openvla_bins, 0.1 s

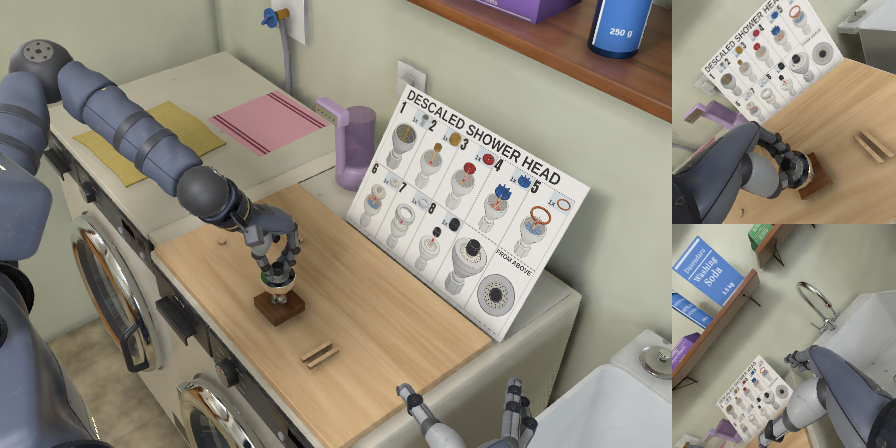R 132 178 743, -8 -57 82, 100 0 10, 96, tips 15 -12 123, 21 106 124, 4 106 125, -13 107 122, -28 104 102. L -99 69 1169, 0 77 64, -79 39 -47, 12, tips 14 -33 124, 25 -60 126, 6 -60 125, -10 -42 56, -22 -42 51. Camera 930, 0 -76 -64

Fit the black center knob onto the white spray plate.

128 128 128 128 128 128 255 128 128 128 128 128 128 128 128 128 128 128 128 128 128 128 128 128 128 128 139 137 0 128 128 128 128 128 128 128 128 128 128 128 128 128 128 128
